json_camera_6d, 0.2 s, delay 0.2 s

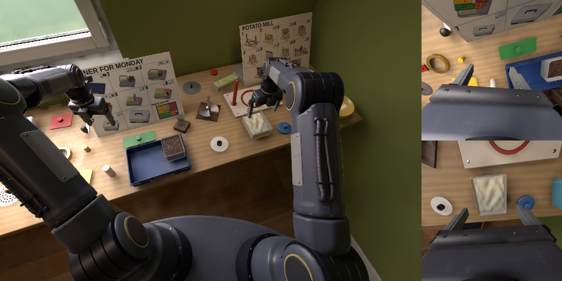R 223 -125 880, 0 55 84, 95 -27 17, 110. L -434 -71 803, 1 54 84, 100 1 -1, 82. Base. Head 5 57. Camera 798, 0 -54 -84
{"right": {"position": [0.223, -0.125, 0.880], "rotation": [-0.318, -0.794, 0.518, 0.948, -0.266, 0.173], "gripper": 0.110}, "left": {"position": [-0.434, -0.071, 0.803], "rotation": [0.012, -0.839, 0.545, 1.000, 0.006, -0.012], "gripper": 0.082}, "base": [0.000, 0.000, 0.000], "head": [0.086, 0.996]}

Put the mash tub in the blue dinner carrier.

{"right": {"position": [0.219, -0.118, 0.902], "rotation": [-0.325, -0.798, 0.508, 0.946, -0.272, 0.177], "gripper": 0.110}, "left": {"position": [-0.434, -0.071, 0.803], "rotation": [0.011, -0.838, 0.545, 1.000, 0.006, -0.011], "gripper": 0.082}, "base": [0.000, 0.000, 0.000], "head": [0.089, 0.995]}
